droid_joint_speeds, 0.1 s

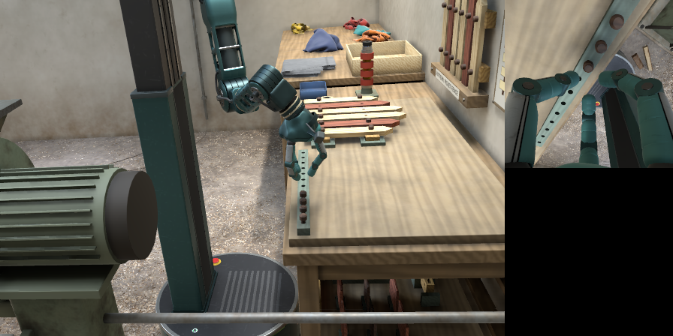R joints 63 11 106 36 -96 127, 307 -309 884, 0 0 -100, -100 -2 0, 27, tips 0 -22 152, 19 11 152, -18 11 152. Torso joints 720. Base. Camera 347 -1400 1401, -13 90 -42, 99 11 -9

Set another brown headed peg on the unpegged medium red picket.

[0.01, -0.02, -0.02, 0.00, 0.03, -0.03, 0.81, 0.000, 0.000, 0.000, 0.000, 0.000, 0.000, 0.000, 0.000, 0.000, -0.087, 0.000, 0.000, 0.00]
